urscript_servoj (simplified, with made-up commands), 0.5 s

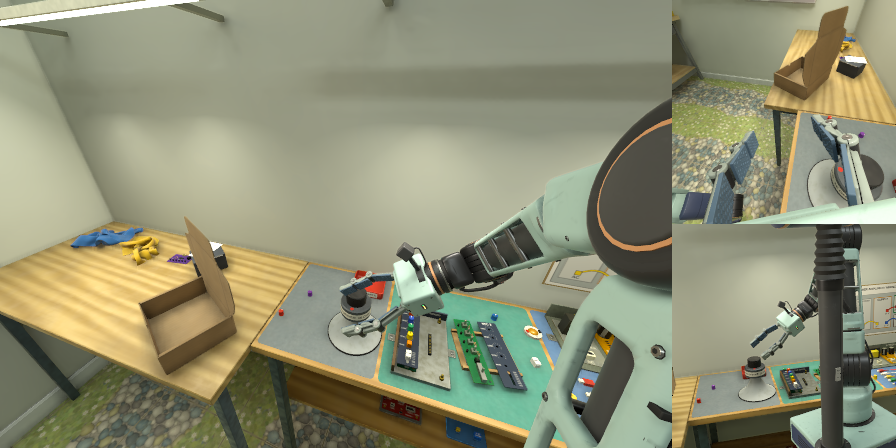R joints 31 10 15 125 57 73 31, 400 128 260, 7 84 -54, 97 7 23, 84. Torso joints 329. Camera 11 140 673, 88 4 -47, 5 -100 0
servoj([0.5422, 0.1742, 0.2655, 2.1822, 0.9891, 1.2827, 0.5451])
rq_move(100)
set_torso([0.329])

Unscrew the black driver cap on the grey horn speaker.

servoj([0.4335, 0.1831, 0.2989, 2.0072, 0.7480, 1.1392, 0.5978])
